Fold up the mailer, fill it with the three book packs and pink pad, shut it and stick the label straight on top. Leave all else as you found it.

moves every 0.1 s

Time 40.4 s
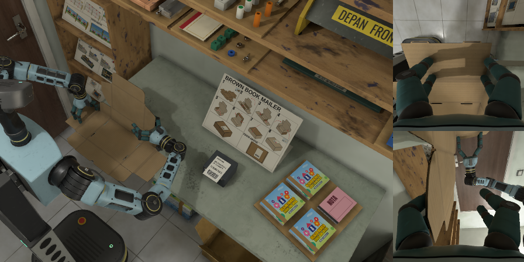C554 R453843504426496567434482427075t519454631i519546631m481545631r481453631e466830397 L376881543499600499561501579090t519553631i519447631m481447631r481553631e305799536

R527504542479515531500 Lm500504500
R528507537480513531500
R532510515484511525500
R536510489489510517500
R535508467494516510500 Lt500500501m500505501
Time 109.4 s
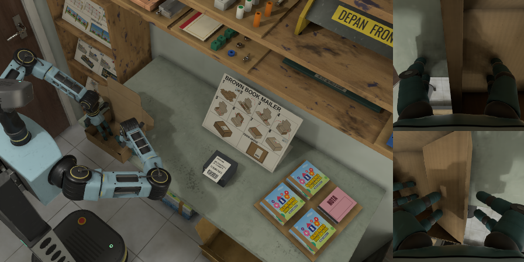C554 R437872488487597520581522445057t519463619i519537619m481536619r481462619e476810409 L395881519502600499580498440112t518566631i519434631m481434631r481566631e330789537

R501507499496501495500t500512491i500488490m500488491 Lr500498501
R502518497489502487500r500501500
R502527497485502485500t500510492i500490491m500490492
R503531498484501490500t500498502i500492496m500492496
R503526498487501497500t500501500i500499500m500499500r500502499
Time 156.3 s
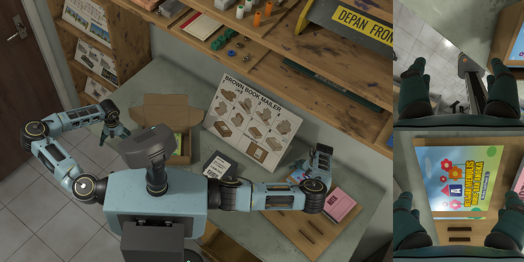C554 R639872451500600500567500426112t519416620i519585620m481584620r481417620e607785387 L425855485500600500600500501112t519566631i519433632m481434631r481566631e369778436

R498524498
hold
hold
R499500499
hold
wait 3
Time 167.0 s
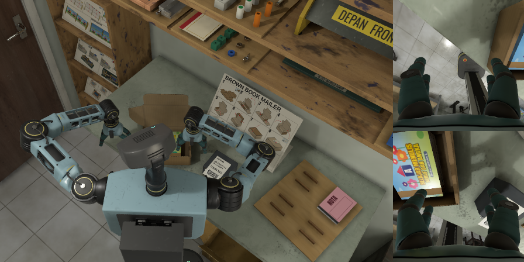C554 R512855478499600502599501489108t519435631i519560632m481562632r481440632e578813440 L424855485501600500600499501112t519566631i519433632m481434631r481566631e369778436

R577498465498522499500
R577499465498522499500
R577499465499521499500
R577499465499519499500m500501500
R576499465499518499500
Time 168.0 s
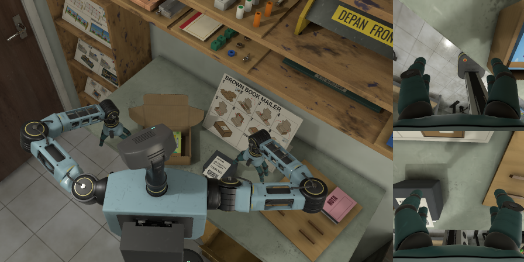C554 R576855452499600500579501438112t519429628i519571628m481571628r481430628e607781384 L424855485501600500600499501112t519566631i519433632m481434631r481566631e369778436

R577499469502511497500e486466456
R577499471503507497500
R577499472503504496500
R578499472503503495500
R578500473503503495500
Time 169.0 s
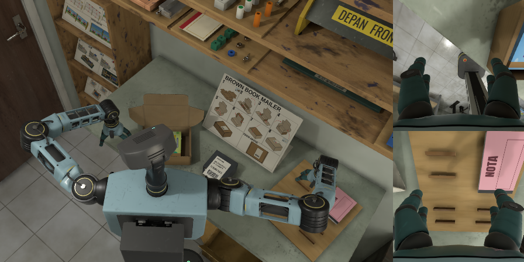C554 R641855431508599510569501428112t519429628i519571628m481571628r481430628e600770365 L425855485501600500600499501112t519566631i519433632m481434631r481566631e369778436

R577500473503503495500
R572500475503503495500
R551500482
R527500490
hold
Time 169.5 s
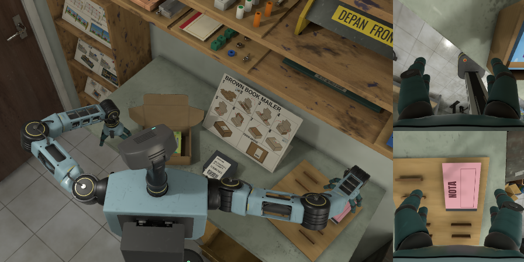C554 R667856422512598513567501426112t519429628i519571628m481571628r481430628e603776370 L425855485500600500600500501112t519566631i519433632m481434631r481566631e369778436

R501499499500500498500
hold
hold
R497514497495500505500
R495529495491500510500
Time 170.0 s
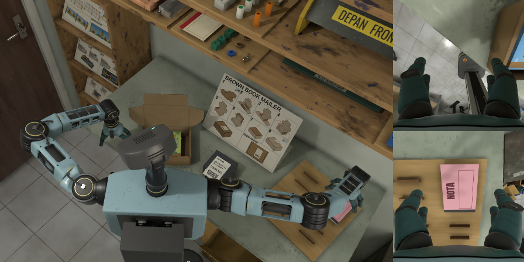C554 R668857422513598512567500426112t519429628i519571628m481571628r481430628e604777371 L424855485501600500600499501112t519566631i519433632m481434631r481566631e369778436

R495539495490500512500
R496541495491500510500
R497539496494500506500
R498534497
R498523498
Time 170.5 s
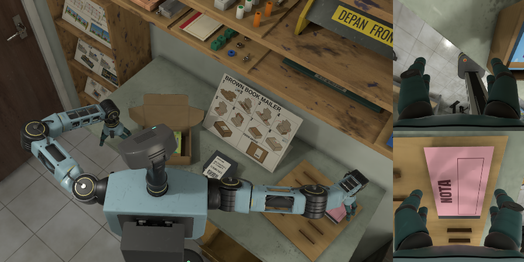C554 R666872420500600501567501426112t519429628i519571628m481571628r481430628e607786383 L425855485500600500600500501112t519566631i519433632m481434631r481566631e369778436

hold
hold
hold
hold
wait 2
R498499499
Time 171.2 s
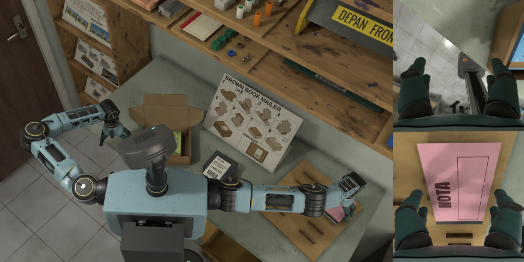C554 R666876420500600500567500426112t519429628i519571628m481571628r481430628e607787384 L425855485500600500600500501112t519566631i519433632m481434631r481566631e369778436

R497499500
hold
hold
R499499499
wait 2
Rt500510503i500489503m500488503r500510503
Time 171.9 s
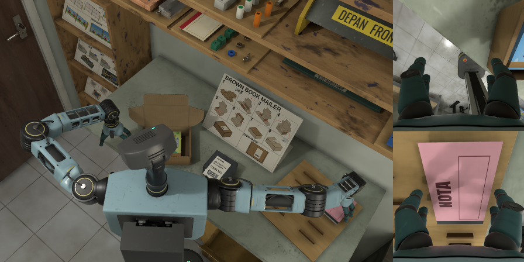C554 R666876420500600500567500426112t519430628i519571628m481571628r481430628e607787384 L425855485500600500600500501112t519566631i519433632m481434631r481566631e369778436

hold
Rt500509502m500491502
Rt500514501i500486501m500486501r500514501
Rt500504501i500495501m500495501r500505501
Rt500511503i500481504m500481504r500518504
Rt500522503i500463502m500463502r500535502
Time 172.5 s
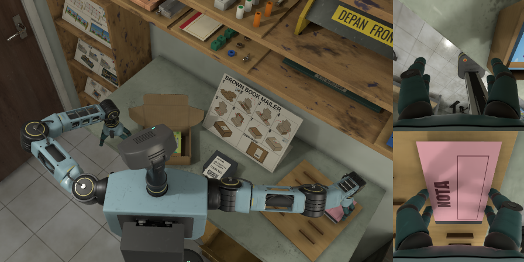C554 R666876420500600500567500426102t519442631i519560631m481559631r481441631e607787384 L425855485500600500600500501112t519566631i519433632m481434631r481566631e369778436

Rt500531502i500452499m500452499r500547499
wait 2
R499493499
R499483499
R499469499
R499455499
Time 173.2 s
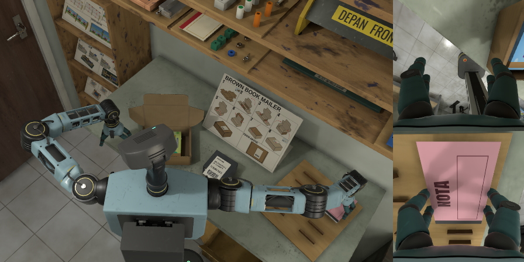C554 R666873420500600500567500426098t519443632i519558632m481557632r481442632e607785382 L425855485500600500600500501112t519566631i519433632m481434631r481566631e369778436

R486455503e496484478
R465467511500499500500
R446481518
R435489523500498501500
R430492524501498501500
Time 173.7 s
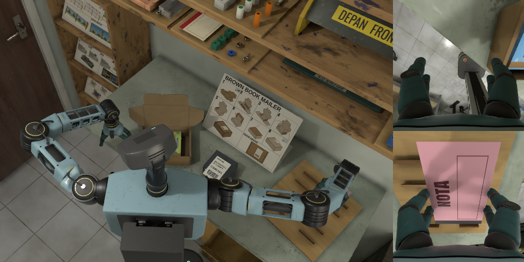C554 R652860425501600500568499427098t519443632i519558632m481557632r481442632e604776372 L425855485500600500600500501112t519566631i519433632m481434631r481566631e369778436

R428493524501498501500
R428494524501498501500e495491491
R428494524500498502500
R429494525500498502500
R429494525500498501500
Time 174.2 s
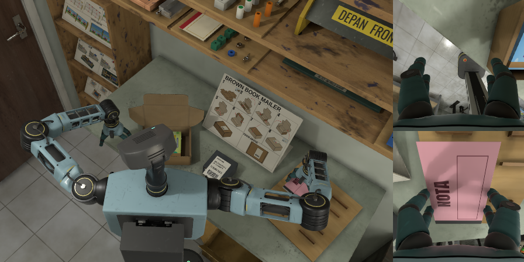C554 R623857435501600500570499429098t519443632i519558632m481557632r481442632e602772368 L425855485500600500600500501112t519566631i519433632m481434631r481566631e369778436

R429494525500498501500
R428494524500498501500
R428494524500497501500e508512519
R428494524e510518525
R429495525501495501500e511525531
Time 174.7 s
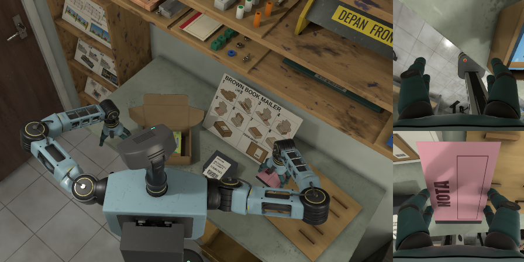C554 R594855445501600500572499431098t519443632i519558632m481557632r481442632e604774374 L424855485500600500600500501112t519566631i519433632m481434631r481566631e369778436

R430497526501491501500
R431498527501488501500
R431499527500486501500
R431499528500485501500
R431499528500484501500
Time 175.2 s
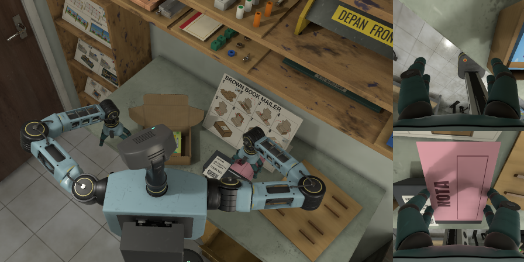C554 R565854457501600500583499444098t519443632i519558632m481557632r481442632e607789394 L424855485500600500600500501112t519566631i519433632m481434631r481566631e369778436

R431499528501484501500e483546567
R431499527501484501500e475539568
R431499527501484500500e468535567
R431499527501483500500
R431500528501482500500
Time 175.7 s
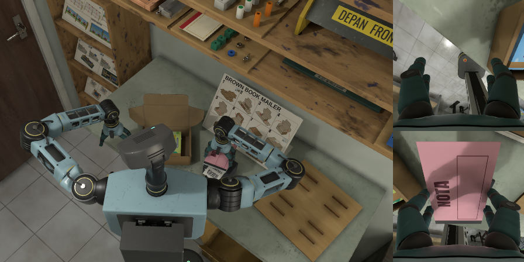C554 R537855468500600500593500464098t519443632i519558632m481557632r481442632e597806421 L424855485500600500600500501112t519566631i519433632m481434631r481566631e369778436

R431500528501481501500
R431500528501480501500
R432500528501480501500
R433501526501481500500
R435503525501485500500
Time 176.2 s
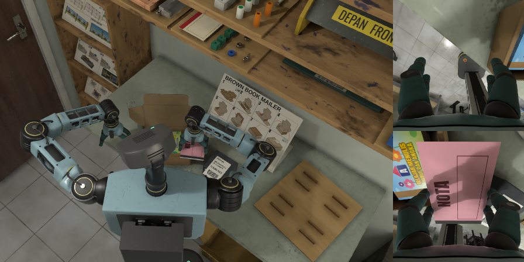C554 R511855479500600499599500489098t519443632i519558632m481557632r481442632e574812443 L424855485500600500600500501112t519566631i519433632m481434631r481566631e369778436

R438505521501489501500
R441507518
R447508515
R454509514
R467508512
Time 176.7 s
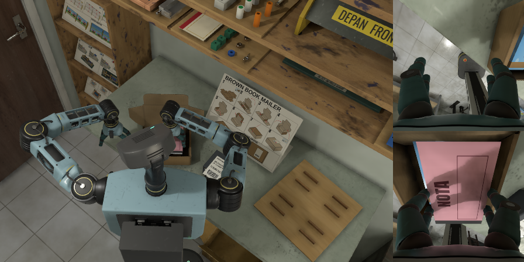C554 R484858488500600499600500501098t519443632i519558632m481557632r481442632e551812452 L424855485501600500600499501112t519566631i519433632m481434631r481566631e369778436

R482505508
hold
hold
hold
hold
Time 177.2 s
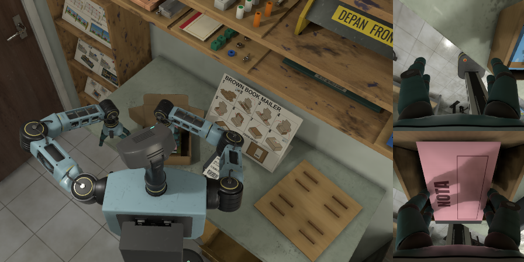C554 R479859490500600500600500501098t519443632i519558632m481557632r481442632e546812453 L424855485501600500600499501112t519566631i519433632m481434631r481566631e369778436

hold
hold
R502500499
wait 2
R502499498
hold
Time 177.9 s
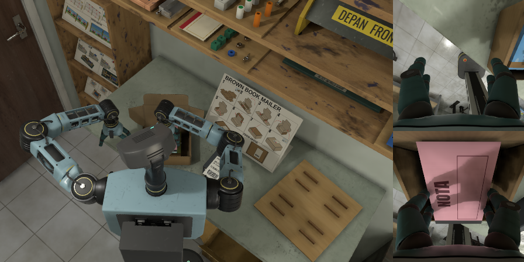C554 R479860490499600500600501501098t519443632i519558632m481557632r481442632e546812453 L424855485501600500600499501112t519566631i519433632m481434631r481566631e369778436

hold
hold
R502513499
R503525499
R503531499
R502528499
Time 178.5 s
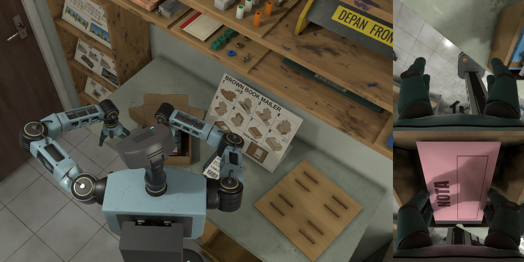C554 R479866490500600500600500501098t519443632i519558632m481557632r481442632e547814452 L424855485501600500600499501112t519566631i519433632m481434631r481566631e369778436

R502519499
R501509499
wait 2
Rt500523502i500464501m500465501r500535501
Rt500508501i500488502m500488502r500512502
Rt500499500i500501500m500501500r500499500
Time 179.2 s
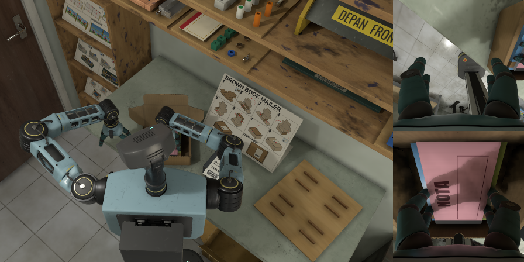C554 R480871490500600500600500501099t519442631i519558632m481558632r481442632e546816452 L424855485501600500600499501112t519566631i519433632m481434631r481566631e369778436

Rt500497500i500503500m500503500r500497500
Rt500495501i500505501m500505501r500495501
Rt500483493i500517493m500517493r500483493
Rt500472484i500528484m500528484r500472484
Rt500479487i500525484m500525484
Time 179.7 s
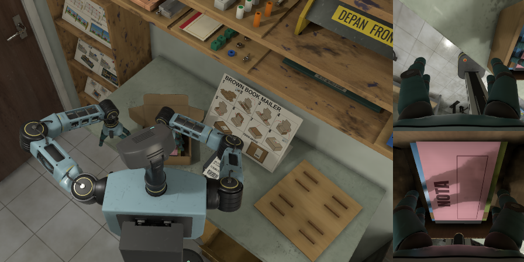C554 R480871490500600500600500501112t519418621i519580623m481579623r481420623e546816452 L424855485501600500600499501112t519566631i519433632m481434631r481566631e369778436

Rt500491494i500511492m500512492r500489492
Rt500499500i500501499m500501499r500499499
hold
hold
Rt500501500
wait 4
R501480496t500512508i500488508m500488508r500512508 L501494500503509497500t500488500i500512500m500512500r500488500
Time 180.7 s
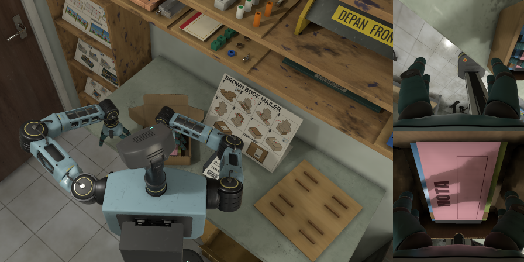C554 R480871490500600500600500501112t519417620i519584620m481583620r481416620e547816452 L424855485501600500600499500112t519565631i519434632m481434632r481566631e369778436

R504463493501499500500 L500488501506519494500
R517456491503491503500t500512507i500489507m500489507r500511507 L500484501509526492500t500490499i500510499m500510499r500490499
R533462489506482506500t500513505i500486506m500487506r500514506 L500482501509529491500t500490499i500509499m500509499r500490499
R548469489508474508500t500512503i500487504m500488504r500513504 L500482501509529491500t500489499i500510499m500510499r500489499
R557473489509469509500t500510502i500489503m500489503r500511503e568495473 L501482502509529491500t500488500i500511500m500511500r500488500
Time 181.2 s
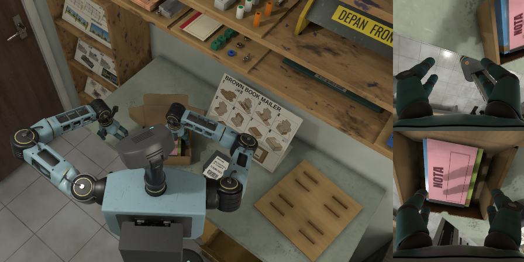C554 R490855487492599507597507522109t519438631i519564630m481564631r481436630e560812450 L424849486514599509592490463077t519545631i519452631m481452631r481547631e364780429

R560475488510467509500t500513501i500487501m500486501r500513501 L501483502510529491500t500487500i500511500m500512500r500488500
R559476489510466510500t500512500i500487500m500488500r500513500 L500483502510529491500t500487500i500512500m500512500r500488500
R557476493510466510500t500511500i500488500m500489500r500512500 L499483502510529491500t500488500i500511500m500512500r500488500
R555476498510466510500t500511500i500488500m500489500r500512500 L499483502509529491500t500488500i500512500m500512500r500488500
R553476504510467510500t500512500i500488500m500489500r500512500 L499483503509530491500t500495500i500512500m500512500r500488500
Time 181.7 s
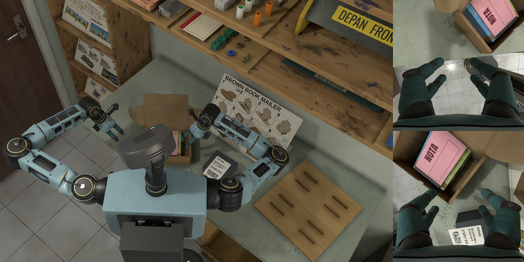C554 R513845485472595512574513566073t519457631i519546631m481547631r481454631e586808434 L424841487531594513567487427042t519526631i519468631m481469631r481530631e359782421

R551476508510467510500t500511500i500488500m500489500r500512500 L499483503509530490500t500495500i500511500m500505500r500495500
R550476511510467510500t500512500i500488500m500489500r500512500 L499483504509530490500i500506500m500505500r500495500
R548476512511467510500t500512500i500488500m500489500r500512500 L500482506509529490500i500504499m500504499r500496499
R537475519510469510500t500511500i500488500m500488500r500512500 L504480516509526492500t500492498i500511497m500514497r500487497e506495511
R524473527510472509500t500506500i500489500m500488500r500511500 L509476528508523493500t500501500i500501500m500502500r500499500
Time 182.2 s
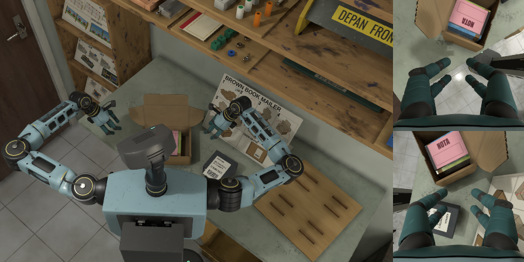C554 R531835491453588508535510593038t519475631i519529631m481530632r481471631e597803422 L425834491548587508531492405023t519519630i519481630m481481630r481519630e358783420

R507470539508475508500t500504500i500495500m500494500r500505500 L513473539507520494500t500502501
R494469547508477507500t500501500i500499500r500501500 L516472545506519494500
R486468552507479506500t500505499i500494499m500494499r500506499 L517471547506518494500t500501500
R483469550507480505500t500501500i500498500m500497500r500502500 L516472544506517494500
R486477534505486503500m500498500 L512479530505512495500
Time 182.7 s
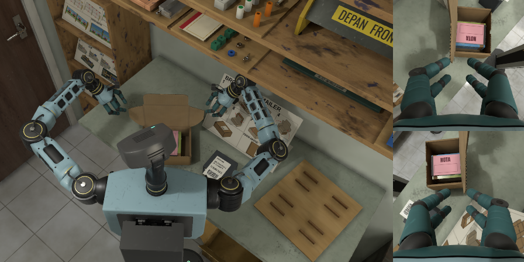C554 R528823511443582499503503600028t519478631i519523631m481523631r481477631e584801439 L431822510556583501504498400029t519523631i519477631m481477631r481523631e369779436

R491487516t500498500
R496494504502498500500 L503495503
hold
hold
hold
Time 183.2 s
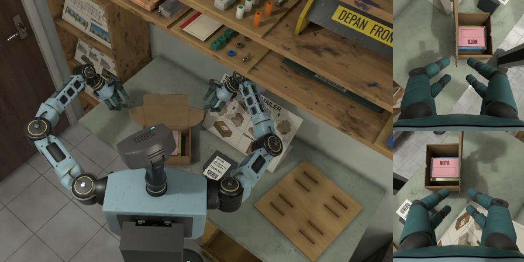C554 R527820513443582499499501600030t519477631i519523631m481523631r481477631e579799444 L432820512558582501501500400029t519523631i519477631m481477631r481523631e373779440

hold
R500500499
hold
R500499497
hold
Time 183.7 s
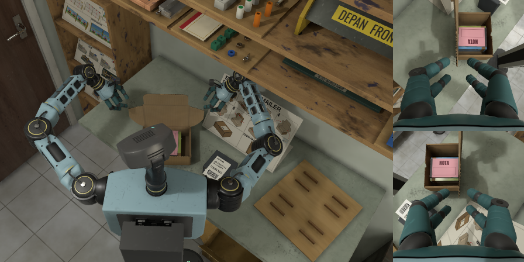C554 R527821513443582499499501600030t519477631i519523631m481523631r481477631e579799443 L432820512558582501501500400029t519523631i519477631m481477631r481523631e373779440

hold
hold
R493510500t500505500i500495500m500494500r500505500 L507510500t500496500i500505500m500505500r500495500
R486520500 L514519500
R481527501t500505500i500495500m500494500r500505500 L520527501t500496500i500505500m500505500r500495500e509506509
R480530502t500505500i500495500m500494500r500505500 L522529501t500496500i500505500m500505500r500495500
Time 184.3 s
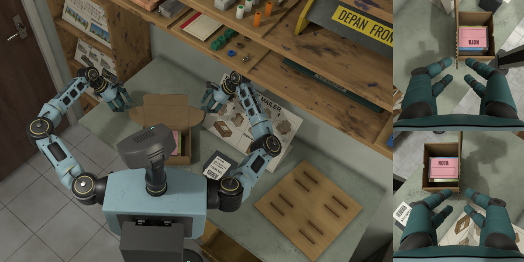C554 R523826514443582499499501600021t519482631i519519631m481518631r481481631e578801444 L436826513558582500501500400021t519519631i519482631m481482631r481519631e374781441

R480530502t500505500i500495500m500494500r500505500 L522530501t500496500i500505500m500505500r500495500
R481529501t500505500i500495500m500494500r500505500 L521528500t500496500i500505500m500505500r500495500
R486520500t500505500i500495500m500494500r500505500 L515520499t500496500i500505500m500505500r500495500
R493511498501501500500t500505500i500495500m500494500r500505500 L509510498501498500500t500496500i500505500m500505500r500495500
R497503494501511500500t500505500i500495500m500494500r500505500 L504503494500488501500t500496500i500505500m500505500r500495500
